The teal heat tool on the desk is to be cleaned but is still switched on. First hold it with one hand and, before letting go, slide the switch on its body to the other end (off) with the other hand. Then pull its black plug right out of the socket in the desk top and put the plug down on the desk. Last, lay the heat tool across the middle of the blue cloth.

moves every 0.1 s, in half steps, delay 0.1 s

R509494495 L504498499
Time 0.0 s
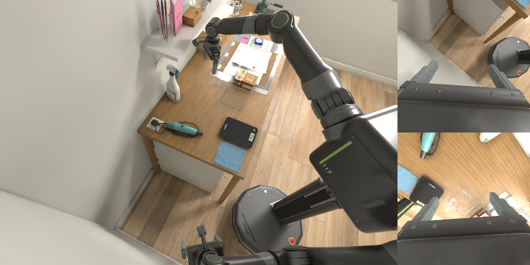C559 R529683467500600500465500594110e591604433 L516705259490592538598503517110e591677241

R509498495 L504502499
R511506495e500512500 L504508499e496506501
R509516495e498516499 L504518499e496516499
R509524495e500532500 L501528498e496526499
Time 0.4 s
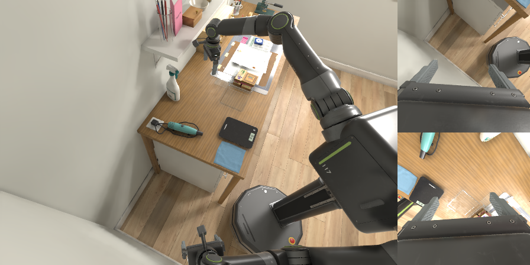C559 R530685467501600500465500594110e591605434 L516707259491592538598503517110e592678241

R507532494e502544501 L501536498e496532499
R507540496e505556505 L502544499e498538501
R509548495e508568508 L504552499e499542502
R509546495e508564506 L504550499e499540502
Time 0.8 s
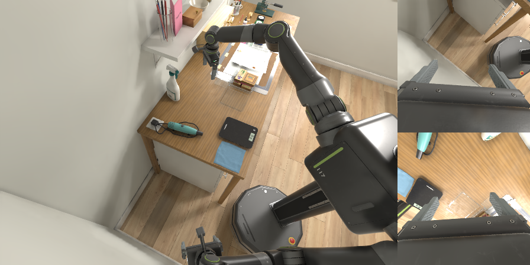C559 R529695467500600500465500594110e591617434 L516718259490592538598503518110e592688241

R509540495e503552503 L504542499e498538501
R509536495e501546502 L504538499e496536501
R507536496e502548501 L504538499e496536501
R507536496e502550501 L504540499e496538501
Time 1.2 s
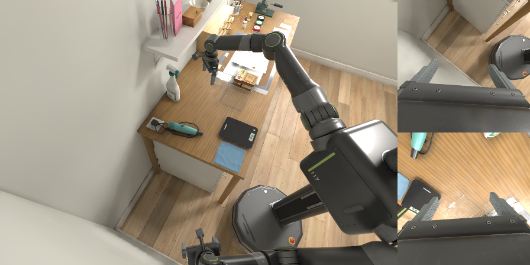C559 R529705467500600500465500594110e592627434 L516727259491592538598503518110e592698241

R507538496e502550501 L502540499e496538501
R507538496e502550501 L502542499e496538501
R507538496e502550501 L504542499e498538501
R509538495e503550503 L504540499e498538501
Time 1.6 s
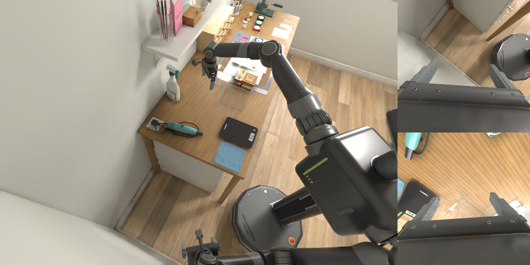C559 R529714467500600500465500594110e592634434 L516736259491592538598503518110e592705241

R509534495e502544501 L504536499e496536501
R508534498e501544502 L502536499e496536499
R508538498e502550501 L502540499e496538499
R507540496e502552501 L501542498e498540501
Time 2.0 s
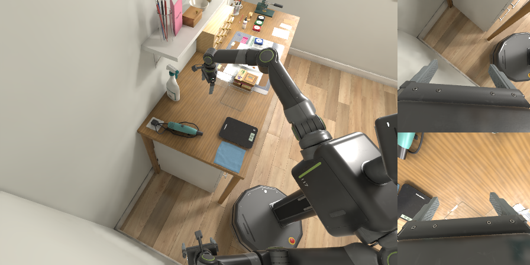C559 R530723467500600500465500594110e592643434 L516745259491592538598503518110e592714241

R507538496e501548502 L503542497e498540501
R507536496e501548502 L504540499e498538501
R507536496e501546502 L504538499e496536501
R507536496e501544502 L502538499e496538501
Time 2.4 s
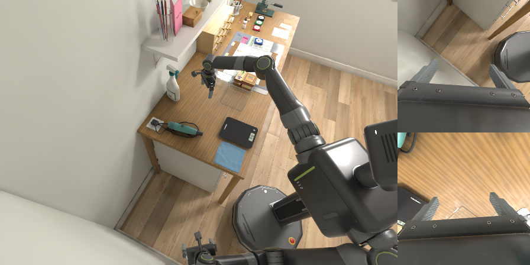C559 R529732467500600500465500594110e592653434 L516754259491592538598503518110e592724241

R507530496e497534497 L502534499e496536499
R507522496e495524495 L502526499e496532499
R509514495e498518499 L501514498e496518499
L504506499
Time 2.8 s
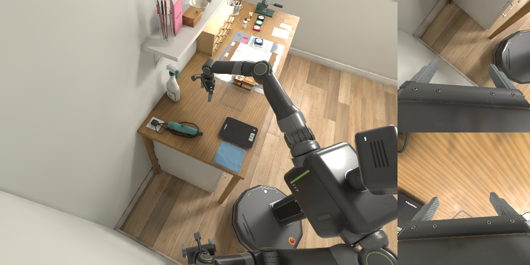C559 R529739467500600500465500594110e591660433 L516761259491592538598503518110e591733241

L504500499
hold
hold
hold
R490496478499508502465 L496484524509502504460
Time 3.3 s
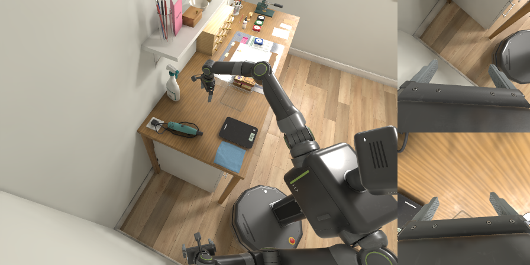C559 R529740467500600500465500594110e591661433 L516762259491592538598503518110e591734241

R471494456495516505500 L489466551518504505460
R457494441494522508500 L484452571525504508460
R448496433492528508500 L483444581532504510500
R442496425491530511500 L481438588534506511500
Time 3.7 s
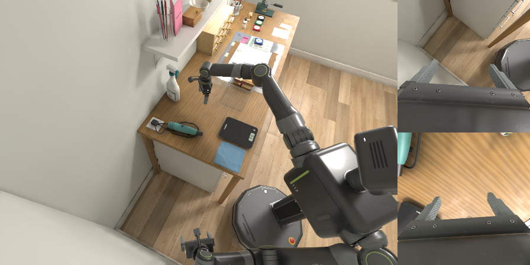C559 R523739459497600497476502597093e591666434 L514755268488586549599504516110e590732243

R439496421491530511500 L480434593536506511460
R437494422490532509500 L480434593536506511460
R435496422488532510500 L479434591536506511460
R436496424491532511500 L481434588534506511460
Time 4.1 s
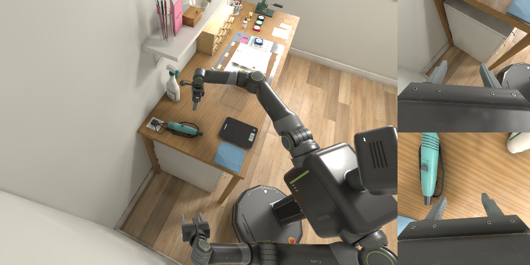C559 R508739442489599492499508600075e587679434 L508742289484569570599509513064e587727248

R439498428491530511500 L483438581532504510460
R445508436492526508500 L486446570529504509464
R457520448494520508500 L490458553522504506500
R471528464495514505500 L496476530514502505500
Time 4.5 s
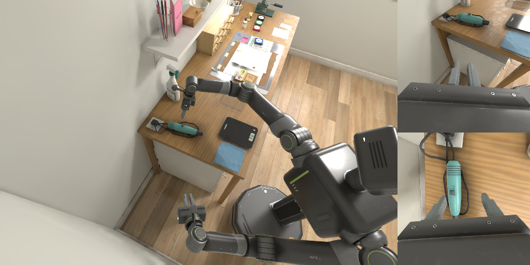C559 R494740427480597488520516597075e578691429 L504729307483549585598513512007e583722253

R486530481497508503500
R497518490499504502500
hold
R504498501
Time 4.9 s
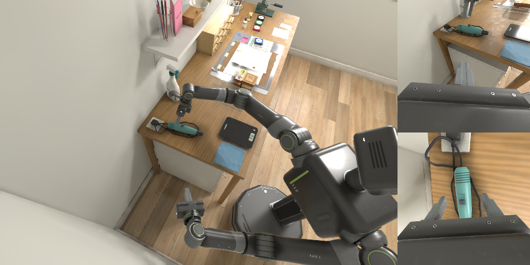C559 R489746422477596487527519594075e576698425 L503726311483544588598514512000e583720254

hold
hold
hold
R506496498 L506496498
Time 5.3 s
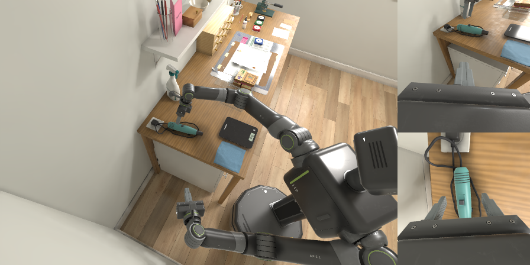C559 R489746422476596487527519594075e576698426 L503726311483544588598514512000e583720254

R508494498
L506496498
hold
hold
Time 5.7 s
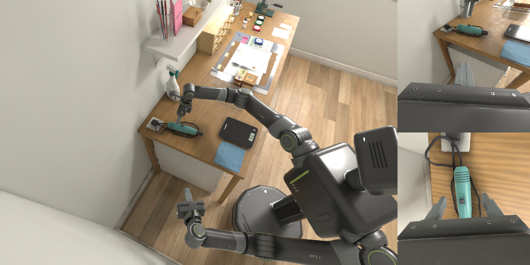C559 R490745422476596488527519594075e576698426 L503725311483544588598514512000e583721254

R499516496500500500489
R493536491
R489548491
R487552491500502500500
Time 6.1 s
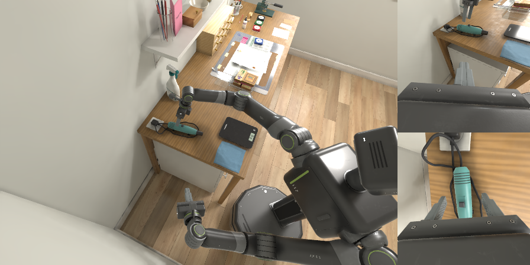C559 R488751421477596487527519594072e575701424 L503725311483544588598514512000e583721254

R489552491
R491544490
R494532493
R496520495
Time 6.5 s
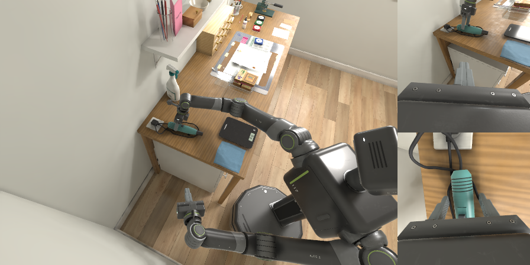C559 R485762419477596487528519594064e572709419 L503725311483544588598514512000e583721254

R499510498
hold
hold
R501498498501500502463
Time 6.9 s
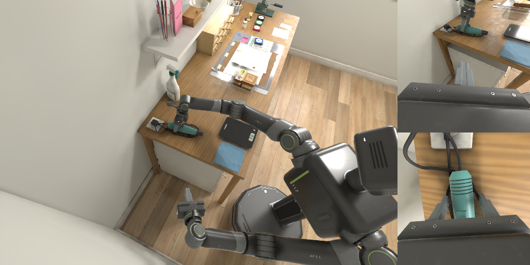C559 R485764419477597488528519594064e571711417 L503725311483544588598514512000e583721254

hold
hold
hold
hold
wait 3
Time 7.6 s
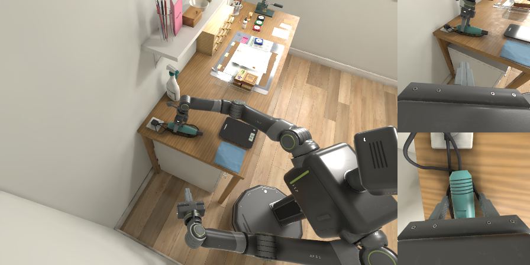C559 R485764419477596488528519594063e571711417 L503725311483544588598514512000e583721254

hold
hold
R504494499 L504498499
R503478497
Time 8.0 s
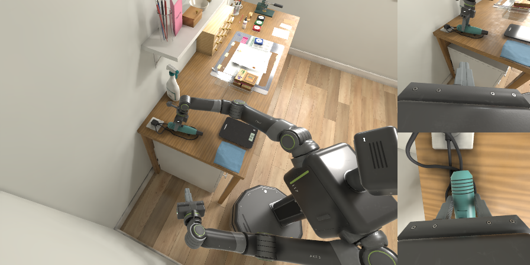C559 R485764419476596488528519594044e571711417 L503725311483544588598514512000e583721254

R502456493498500501500
R502440479
R503436460498502501500
R503442437499504502500
